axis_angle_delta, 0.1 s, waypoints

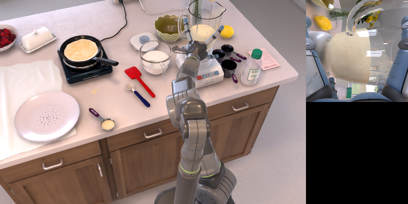R 644 -242 213, 77 -64 1, -46 -54 71, 150, tips 0 -113 127, 113 0 130, 0 112 130, -114 0 129. Camera -367 368 1119, 61 -22 -76, -35 -94 0

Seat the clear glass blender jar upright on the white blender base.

position: -1.2 0.9 0.0; thumb: 0.0 0.0 0.0; index: 0.2 0.0 -0.1; middle: 0.0 0.3 -0.2; ring: 0.0 0.0 0.0
